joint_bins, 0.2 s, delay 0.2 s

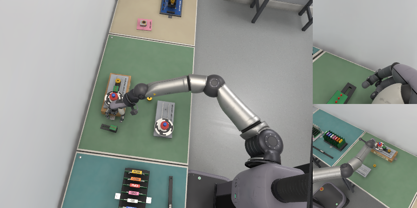R joints 96 49 66 68 122 29 -165, 654 -212 918, 3 50 -87, 100 -6 0, 31, tips 12 9 104, 13 70 105, 6 36 62, -8 34 55. Torso joints 765. Base. Camera 475 132 1894, 1 -43 -90, -98 -20 9

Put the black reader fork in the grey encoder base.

126 126 126 129 126 123 131 99 128 128 128 128 128 128 128 128 128 128 128 128 128 128 128 128
